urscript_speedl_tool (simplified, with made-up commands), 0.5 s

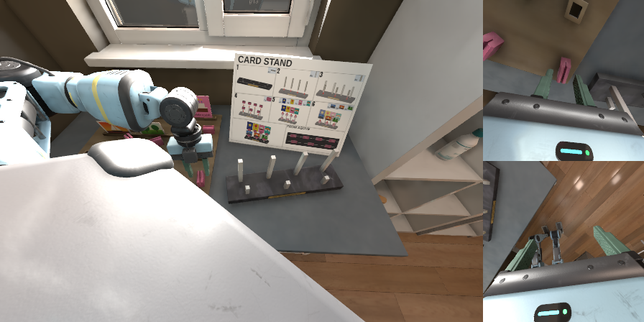R 362 195 -48, 0 100 1, 78 1 -62, 110. L -133 425 268, 3 98 -21, 99 0 11, 40. Base. Head 38 54. Camera 482, 0 81 59, 100 0 0

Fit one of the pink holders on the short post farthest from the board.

right: speedl(in_tool([0.000, 0.000, 0.000, 0.00, 0.00, 0.00]), a=5)
right: rq_move(0)
left: speedl(in_tool([0.001, 0.000, 0.040, 0.00, 0.01, 0.00]), a=5)
left: rq_move(162)
set_base([0.000, 0.000, 0.000])
set_head([0.00, 0.00])
